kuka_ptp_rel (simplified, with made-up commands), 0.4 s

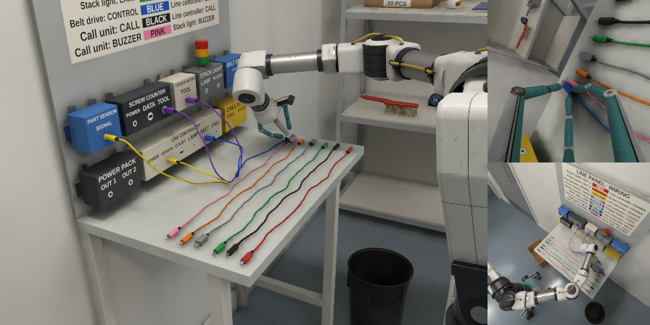R joints 95 41 -94 64 -132 101 110, 693 -490 27, 1 -71 -70, -1 70 -71, 24, tips 0 -24 199, 13 8 200, -14 8 200. Torso joints 246. Base. Camera -56 759 584, 54 -73 -41, -81 -58 -4

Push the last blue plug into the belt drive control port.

PTP_REL {A1 -0.99, A2 0.05, A3 0.28, A4 -0.95, A5 0.31, A6 -1.37, A7 -0.28}
GRIP(24.5)
